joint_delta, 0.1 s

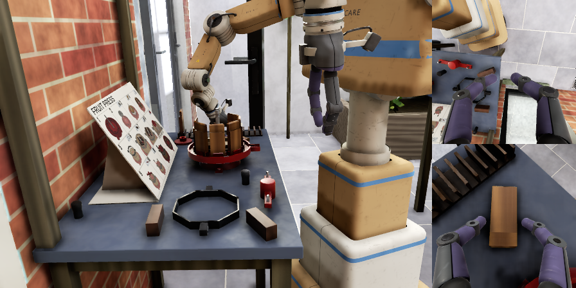R joints 77 38 -131 76 -73 10 14, 219 -464 24, -52 -24 -82, -43 90 0, 59, tips 0 -38 146, 0 37 147. L joints 129 36 -124 124 -62 25 70, 310 246 275, -9 -6 -99, 23 97 -8, 22, tips 0 19 146, 0 -19 146. Torso joints 591. Base. Camera 651 739 441, -27 -91 -32, -95 31 -5

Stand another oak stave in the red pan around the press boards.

R486492499481511500495480t500512500i500488500 L500500500500500500500501i500499500 B500500500
